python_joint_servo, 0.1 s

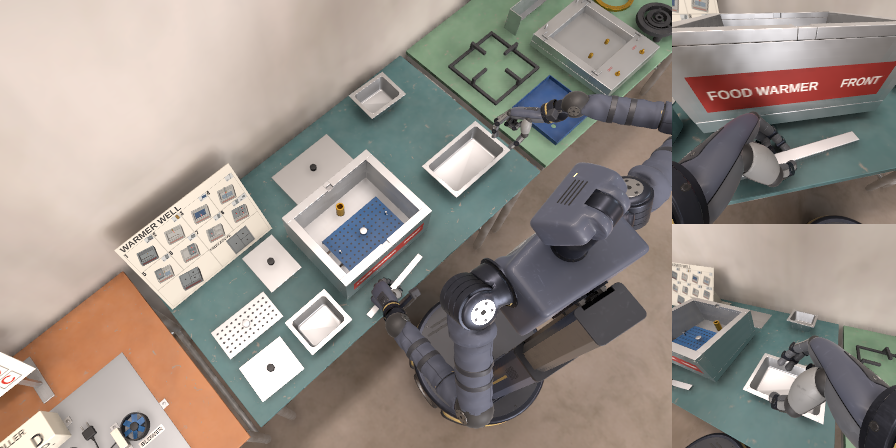R joints 65 82 -81 120 98 -31 24, 449 -232 282, -14 55 -82, 97 24 0, 43, tips 15 18 124, 24 76 126, 6 75 125, -10 40 66, -22 39 60. L joints -41 13 10 113 53 -31 2, 301 245 14, 18 -55 -82, -95 -32 0, 7, tips 16 -30 124, 16 -60 125, 6 -44 71, -10 -40 63, -21 -39 57. Torso joints 825. Base. Camera -76 589 1737, 35 -16 -92, -51 -86 -5
right.servo_j([1.143, 1.435, -1.422, 2.089, 1.714, -0.544, 0.424])
right.gripper.move(0.043)
right.move_thumb(0.015, 0.018, 0.124)
right.move_index(0.024, 0.076, 0.126)
right.move_middle(0.006, 0.075, 0.125)
right.move_ring(-0.010, 0.040, 0.066)
right.move_little(-0.022, 0.039, 0.060)
left.servo_j([-0.723, 0.221, 0.182, 1.969, 0.924, -0.547, 0.036])
left.gripper.move(0.007)
left.move_thumb(0.016, -0.030, 0.124)
left.move_index(0.016, -0.060, 0.125)
left.move_middle(0.006, -0.044, 0.071)
left.move_ring(-0.010, -0.040, 0.063)
left.move_little(-0.021, -0.039, 0.057)
torso.move(0.825)
base.move(0.000, 0.000, 0.000)

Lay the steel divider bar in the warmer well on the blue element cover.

right.move_little(-0.021, 0.039, 0.060)
left.servo_j([-0.726, 0.222, 0.184, 1.974, 0.923, -0.549, 0.038])
left.gripper.move(0.000)
left.move_thumb(0.016, -0.041, 0.121)
left.move_index(0.018, -0.048, 0.121)
left.move_middle(0.006, -0.044, 0.069)
left.move_ring(-0.010, -0.040, 0.061)
left.move_little(-0.020, -0.040, 0.055)
